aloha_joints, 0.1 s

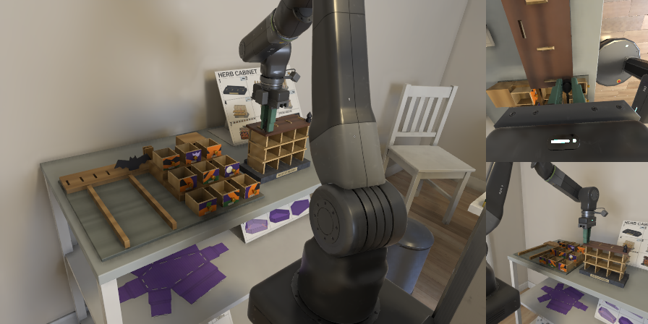R joints 19 34 81 0 65 71, 521 -226 190, 0 -1 -100, -100 -1 0, 17. Torso joints 469. Base. Camera -162 448 547, 68 -58 -45, -62 -78 7
[0.327, 0.602, 1.406, -0.005, 1.130, 1.241, 0.15, 0.469, 0.000, 0.000, 0.000]

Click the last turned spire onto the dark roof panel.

[0.326, 0.600, 1.404, -0.005, 1.134, 1.242, 0.00, 0.469, 0.000, 0.000, 0.000]
